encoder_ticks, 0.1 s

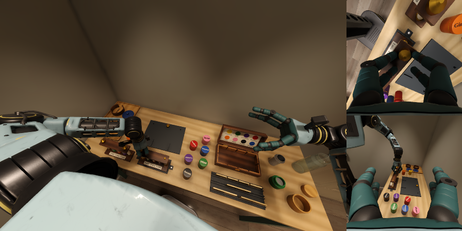R joints 33 38 -23 89 128 -89 8, 446 -112 410, -26 96 -12, 95 28 15, 112, tips 19 -66 131, 19 66 131, -19 66 131, -19 -66 131. L joints -17 76 -22 132 51 -72 -85, 278 307 127, 0 2 -100, 69 72 1, 29, tips 19 23 131, 19 -22 131, -19 -22 131, -19 22 131. Torso joints 913. Base. Camera 120 36 748, 56 30 -78, 47 -88 0
2422,2482,1788,3062,3510,1032,2144,112,19,-66,131,19,66,131,-19,66,131,-19,-66,131,1852,2917,1794,3544,2631,1228,1080,29,19,23,131,19,-22,131,-19,-22,131,-19,22,131,913,0,0,2048

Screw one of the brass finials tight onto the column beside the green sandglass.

2422,2482,1788,3062,3510,1032,2144,112,19,-66,131,19,66,131,-19,66,131,-19,-66,131,1782,2883,1895,3522,2648,1204,1477,29,19,23,131,19,-23,131,-19,-23,131,-19,23,131,913,0,0,2048
